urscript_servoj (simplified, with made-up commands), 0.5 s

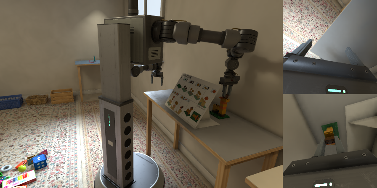R joints 76 69 -94 98 -74 -7 58, 430 -508 172, 0 0 -100, -87 50 0, 30. L joints 30 -4 -6 74 -1 -103 8, 589 194 89, 0 0 -100, 0 -100 0, 110. Torso joints 819. Base. Camera -809 -823 551, 71 62 -32, 66 -75 1
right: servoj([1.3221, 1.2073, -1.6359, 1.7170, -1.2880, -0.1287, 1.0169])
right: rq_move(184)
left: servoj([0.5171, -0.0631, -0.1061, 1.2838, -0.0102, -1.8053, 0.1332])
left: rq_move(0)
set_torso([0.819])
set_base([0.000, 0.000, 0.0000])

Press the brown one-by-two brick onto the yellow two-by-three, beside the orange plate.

right: servoj([1.3098, 1.1989, -1.6389, 1.7032, -1.2737, -0.1327, 1.0064])
right: rq_move(255)
left: servoj([0.5175, -0.0631, -0.1063, 1.2829, -0.0102, -1.8049, 0.1333])
set_base([0.000, 0.000, -0.0003])
